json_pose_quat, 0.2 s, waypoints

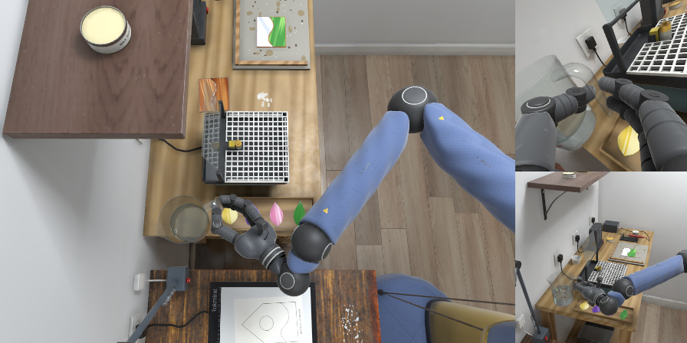R 799 -479 995, 66 -69 -29, -73 -50 -47, 7, tips 0 -18 175, 15 5 176, -15 18 178. Camera 710 -336 1900, 0 -25 -97, -100 0 0
{"arm": {"position": [0.799, -0.479, 0.995], "rotation": [0.086, 0.636, -0.493, 0.588], "gripper": 0.007, "thumb": [0.000, -0.018, 0.175], "index": [0.015, 0.005, 0.176], "middle": [-0.015, 0.018, 0.178]}}

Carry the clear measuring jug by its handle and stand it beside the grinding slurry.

{"arm": {"position": [0.775, -0.477, 1.015], "rotation": [0.068, 0.640, -0.485, 0.592], "gripper": 0.000, "thumb": [0.000, 0.005, 0.164], "index": [0.015, -0.010, 0.168], "middle": [-0.015, -0.006, 0.169]}}
